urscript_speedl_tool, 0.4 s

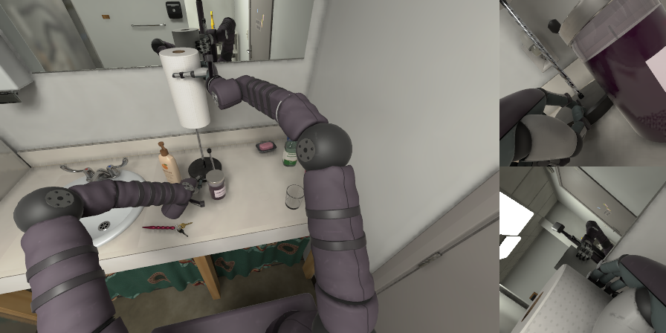R -230 229 771, -91 0 41, 41 -1 91, 112, tips 14 -25 137, 21 102 140, 4 102 141, -13 103 137, -28 106 121. L -262 759 627, 1 89 45, -2 45 -89, 0, tips 34 -88 105, 30 -117 140, 5 -31 67, -9 -29 61, -21 -30 56. Camera 761, 0 68 73, 100 0 0

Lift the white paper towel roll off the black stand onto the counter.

speedl(in_tool([0.137, 0.003, -0.001, 0.00, 0.00, 0.00]), a=5) # right
rq_move(36) # right
set_thumb([0.003, -0.002, 0.001]) # right
set_index([0.000, 0.000, 0.000]) # right
set_middle([-0.003, 0.003, 0.003]) # right
set_ring([0.000, 0.000, 0.000]) # right
set_little([0.000, 0.000, 0.000]) # right
speedl(in_tool([0.000, 0.000, 0.000, 0.00, 0.00, 0.00]), a=5) # left
rq_move(255) # left
set_thumb([0.000, 0.000, 0.000]) # left
set_index([0.000, 0.000, 0.000]) # left
set_middle([0.000, 0.000, 0.000]) # left
set_ring([0.000, 0.000, 0.000]) # left
set_little([0.000, 0.000, 0.000]) # left
